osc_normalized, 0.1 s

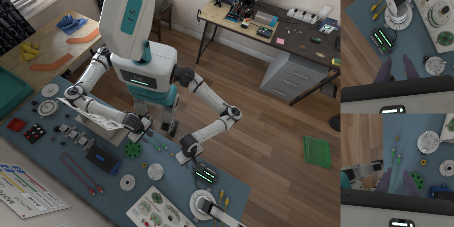R 383 124 211, -4 19 -98, 94 -34 -11, 36. L 452 396 221, 17 20 -97, 76 -65 0, 36. Base. Camera 584 310 1100, -40 -12 -91, -31 95 1

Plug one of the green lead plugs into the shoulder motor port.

[-0.001, 0.030, -0.133, -0.048, -0.010, 0.007, 0.44, 0.000, 0.000, 0.000, 0.000, 0.000, 0.000, 0.43, 0.000, 0.000, 0.000]
